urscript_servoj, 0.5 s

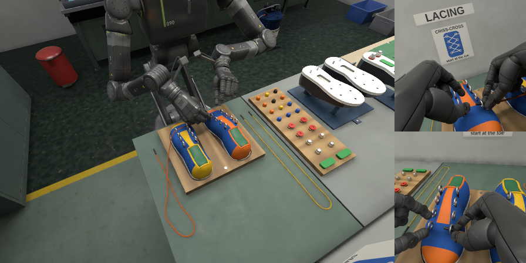R joints 26 23 -19 118 32 -69 51, 513 -88 73, 16 63 -76, 99 -11 12, 0, tips 15 38 125, 16 54 126, 6 44 65, -10 41 59, -21 41 53. L joints 47 29 -70 121 -23 -57 92, 494 -36 104, 57 -51 -64, -74 1 -67, 4, tips 15 -33 125, 16 -60 125, 7 -43 74, -10 -40 66, -22 -39 60. Torso joints 237. Base. Camera 927 -317 604, -56 24 -80, 45 89 -4
servoj([0.4515, 0.3936, -0.3360, 2.0569, 0.5610, -1.2025, 0.8947]) # right
rq_move(255) # right
set_thumb([0.015, 0.038, 0.125]) # right
set_index([0.016, 0.054, 0.126]) # right
set_middle([0.006, 0.044, 0.065]) # right
set_ring([-0.010, 0.041, 0.059]) # right
set_little([-0.021, 0.041, 0.053]) # right
servoj([0.8143, 0.5110, -1.2188, 2.1035, -0.4049, -0.9937, 1.5981]) # left
rq_move(245) # left
set_thumb([0.015, -0.033, 0.125]) # left
set_index([0.016, -0.060, 0.125]) # left
set_middle([0.007, -0.043, 0.074]) # left
set_ring([-0.010, -0.040, 0.066]) # left
set_little([-0.022, -0.039, 0.060]) # left
set_torso([0.237])
set_base([0.000, 0.000, 0.0000])

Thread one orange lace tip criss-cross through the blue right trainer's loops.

servoj([0.4475, 0.3939, -0.3331, 2.0553, 0.5657, -1.1931, 0.8918]) # right
set_thumb([0.015, 0.046, 0.123]) # right
set_index([0.017, 0.046, 0.123]) # right
servoj([0.8155, 0.5101, -1.2183, 2.1051, -0.4025, -0.9962, 1.5962]) # left
rq_move(246) # left
set_thumb([0.014, -0.034, 0.125]) # left
set_index([0.015, -0.060, 0.125]) # left
set_middle([0.006, -0.043, 0.074]) # left
set_ring([-0.010, -0.040, 0.065]) # left
